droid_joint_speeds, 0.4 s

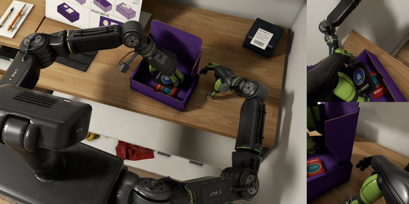R joints 44 42 -31 73 94 -63 -20, 580 -235 41, -7 50 -86, 85 48 21, 80, tips 15 0 124, 24 94 125, 6 94 125, -10 40 66, -22 39 60. L joints 82 13 -79 79 92 -60 -37, 508 -95 105, 20 -3 -98, 11 99 -1, 75, tips 15 -3 125, 24 -93 125, 6 -93 125, -10 -43 56, -22 -42 51. Torso joints 364. Base. Camera -109 -288 1068, 46 18 -87, 37 -93 1

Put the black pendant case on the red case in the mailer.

[0.00, 0.00, 0.00, 0.00, 0.00, 0.00, 0.00, 0.17, 0.000, 0.000, 0.000, 0.000, 0.000, 0.000, 0.000, 0.000, 0.000, 0.000, 0.000, 0.000, 0.000, 0.000, 0.000, -0.17, -0.04, -0.10, -0.15, -0.04, 0.17, -0.18, 0.37, 0.000, 0.000, 0.000, 0.000, 0.000, 0.000, 0.000, 0.000, 0.000, 0.000, 0.000, 0.000, 0.000, 0.000, 0.000, 0.000, 0.000, 0.000, 0.000]
